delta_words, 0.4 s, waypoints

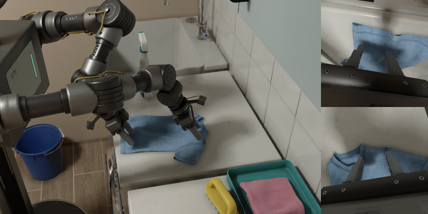R 112 954 1100, 48 88 3, 6 0 -100, 51. L -136 958 1086, 48 88 3, -6 0 100, 51. Base. Camera 995, -2 61 80, 100 3 0

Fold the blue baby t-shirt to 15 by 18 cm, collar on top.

R left 1 down 19 near 5 tipaway 0 L left 4 down 15 near 1 tipaway 0 B500500500
